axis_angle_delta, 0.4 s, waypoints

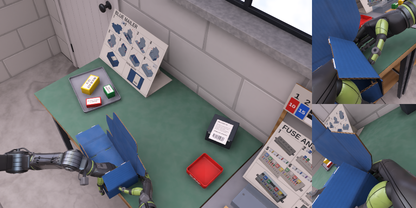R 500 -91 914, -23 92 -31, 97 20 -15, 87, tips 13 0 125, 20 103 125, 4 102 125, -13 100 121, -28 98 106. L 442 -56 872, -7 -34 -94, -95 30 -4, 76, tips 15 -1 125, 21 -92 125, 4 -92 125, -12 -93 122, -27 -93 108. Base. Camera 236 -542 2012, 43 47 -77, 74 -67 0

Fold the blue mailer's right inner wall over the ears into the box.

right position: 0.0 0.0 0.3; rotation: 0.40 0.85 0.34 2.1; gripper: 7.2; thumb: 0.2 0.4 0.1; index: 0.0 -0.6 0.1; middle: 0.0 -0.1 0.0; ring: 0.0 -0.2 0.0; little: 0.0 0.0 0.0
left position: 0.0 0.0 -0.6; rotation: 0.15 0.98 -0.15 1.3; gripper: 7.4; thumb: 0.1 -0.3 0.0; index: 0.2 -0.1 0.1; middle: 0.0 0.0 0.0; ring: -0.3 0.3 0.1; little: 0.0 -0.1 0.0
base: 0.0 0.0 0.0
